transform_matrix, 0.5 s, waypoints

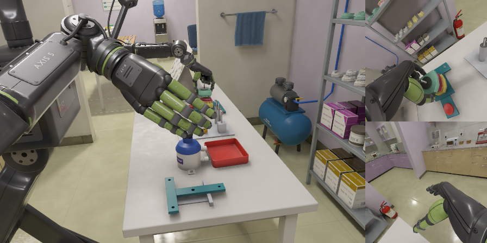R 418 -344 329, 73 18 -66, 24 -97 0, 96, tips 15 -12 123, 21 106 124, 4 106 125, -13 107 122, -28 104 102. L 589 435 101, 0 0 -100, -100 -1 0, 36, tips 15 -11 124, 16 -79 125, 6 -45 63, -10 -43 56, -22 -42 51. Base. Camera 355 -784 497, 9 91 -41, 99 -13 -6
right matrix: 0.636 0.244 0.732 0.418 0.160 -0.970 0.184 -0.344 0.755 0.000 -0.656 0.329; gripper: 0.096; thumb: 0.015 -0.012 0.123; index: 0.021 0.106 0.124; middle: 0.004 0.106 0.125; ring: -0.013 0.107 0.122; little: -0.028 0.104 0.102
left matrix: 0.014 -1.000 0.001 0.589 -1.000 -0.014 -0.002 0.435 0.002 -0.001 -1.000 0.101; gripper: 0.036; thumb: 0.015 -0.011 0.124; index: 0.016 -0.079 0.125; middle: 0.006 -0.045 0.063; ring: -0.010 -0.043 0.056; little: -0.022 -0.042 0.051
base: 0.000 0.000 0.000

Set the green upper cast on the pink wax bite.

right matrix: 0.635 0.244 0.733 0.418 0.159 -0.970 0.185 -0.344 0.756 -0.001 -0.655 0.328
left matrix: 0.014 -1.000 0.006 0.593 -1.000 -0.014 0.004 0.430 -0.004 -0.006 -1.000 0.100; gripper: 0.020; thumb: 0.017 -0.038 0.119; index: 0.018 -0.051 0.119; middle: 0.007 -0.045 0.063
